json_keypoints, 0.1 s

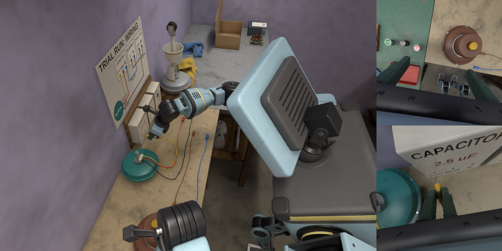R 692 -231 82, 49 0 -87, 1 -100 1, 13. L 453 295 298, 25 0 -97, -1 -100 -1, 110. Base. Camera 346 452 922, 16 -67 -72, -98 -22 -2
{"right": {"points": [632.8, -231.0, 187.0, 691.5, -214.4, 82.4, 691.9, -247.2, 82.5]}, "left": {"points": [423.5, 295.0, 414.3, 452.7, 230.3, 297.8, 454.2, 360.3, 298.4]}, "base": [0.0, 0.0, 0.000]}

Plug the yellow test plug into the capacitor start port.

{"right": {"points": [639.1, -230.5, 187.6, 697.1, -220.5, 82.5, 697.2, -240.5, 82.5]}, "left": {"points": [423.6, 294.9, 414.2, 452.9, 230.1, 297.7, 454.4, 360.1, 298.4]}, "base": [0.1, 0.0, 0.000]}
